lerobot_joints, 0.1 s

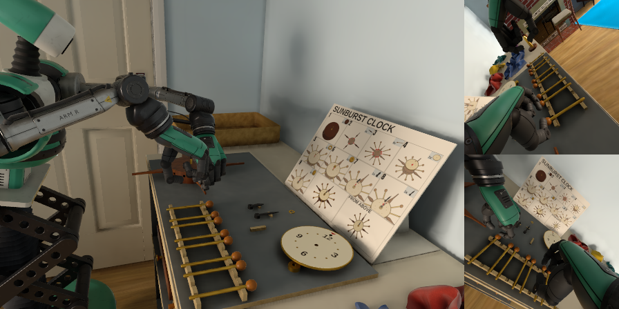R joints 113 104 -83 125 84 -72 23, 443 -402 164, -1 -1 -100, 100 0 -1, 8, tips 17 31 107, 18 64 108, 7 43 74, -10 40 66, -22 39 60. L joints 105 -12 -92 53 110 -57 -31, 509 -253 80, 0 1 -100, 0 100 1, 7, tips 18 -31 107, 18 -64 108, 6 -43 74, -10 -40 66, -21 -39 60. Torso joints 163. Base. Camera 334 -1008 457, 30 89 -34, 95 -31 3
{"right_j1.pos": 113.4, "right_j2.pos": 103.6, "right_j3.pos": -82.6, "right_j4.pos": 125.1, "right_j5.pos": 83.9, "right_j6.pos": -71.7, "right_j7.pos": 23.1, "right_grip.pos": 8, "right_thumb_x.pos": 17.3, "right_thumb_y.pos": 30.6, "right_thumb_z.pos": 106.5, "right_index_x.pos": 17.7, "right_index_y.pos": 63.7, "right_index_z.pos": 107.5, "right_middle_x.pos": 6.6, "right_middle_y.pos": 43.2, "right_middle_z.pos": 74.4, "right_ring_x.pos": -9.7, "right_ring_y.pos": 40.4, "right_ring_z.pos": 66.4, "right_little_x.pos": -21.6, "right_little_y.pos": 39.0, "right_little_z.pos": 59.6, "left_j1.pos": 105.0, "left_j2.pos": -12.1, "left_j3.pos": -91.9, "left_j4.pos": 52.6, "left_j5.pos": 110.3, "left_j6.pos": -56.7, "left_j7.pos": -30.8, "left_grip.pos": 8, "left_thumb_x.pos": 17.8, "left_thumb_y.pos": -31.1, "left_thumb_z.pos": 106.7, "left_index_x.pos": 17.8, "left_index_y.pos": -63.6, "left_index_z.pos": 108.2, "left_middle_x.pos": 6.0, "left_middle_y.pos": -43.4, "left_middle_z.pos": 73.9, "left_ring_x.pos": -9.8, "left_ring_y.pos": -40.3, "left_ring_z.pos": 65.8, "left_little_x.pos": -20.9, "left_little_y.pos": -38.8, "left_little_z.pos": 59.6, "t1.pos": 163.2, "forward.pos": 0.0, "left.pos": 0.0, "turn_left.pos": 0.0}

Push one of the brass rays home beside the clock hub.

{"right_j1.pos": 113.4, "right_j2.pos": 103.7, "right_j3.pos": -82.6, "right_j4.pos": 125.1, "right_j5.pos": 84.0, "right_j6.pos": -71.6, "right_j7.pos": 23.0, "right_grip.pos": 8, "right_thumb_x.pos": 17.2, "right_thumb_y.pos": 30.6, "right_thumb_z.pos": 106.5, "right_index_x.pos": 18.0, "right_index_y.pos": 64.2, "right_index_z.pos": 107.3, "right_middle_x.pos": 6.6, "right_middle_y.pos": 43.3, "right_middle_z.pos": 74.6, "right_ring_x.pos": -9.7, "right_ring_y.pos": 39.9, "right_ring_z.pos": 66.1, "right_little_x.pos": -21.5, "right_little_y.pos": 39.0, "right_little_z.pos": 59.6, "left_j1.pos": 105.0, "left_j2.pos": -12.2, "left_j3.pos": -92.0, "left_j4.pos": 52.5, "left_j5.pos": 110.2, "left_j6.pos": -56.8, "left_j7.pos": -30.7, "left_grip.pos": 8, "left_thumb_x.pos": 17.7, "left_thumb_y.pos": -31.1, "left_thumb_z.pos": 106.7, "left_index_x.pos": 17.7, "left_index_y.pos": -63.6, "left_index_z.pos": 108.1, "left_middle_x.pos": 6.0, "left_middle_y.pos": -43.4, "left_middle_z.pos": 74.6, "left_ring_x.pos": -9.9, "left_ring_y.pos": -40.2, "left_ring_z.pos": 65.2, "left_little_x.pos": -21.5, "left_little_y.pos": -38.7, "left_little_z.pos": 58.8, "t1.pos": 163.3, "forward.pos": 0.8, "left.pos": 1.0, "turn_left.pos": 0.0}
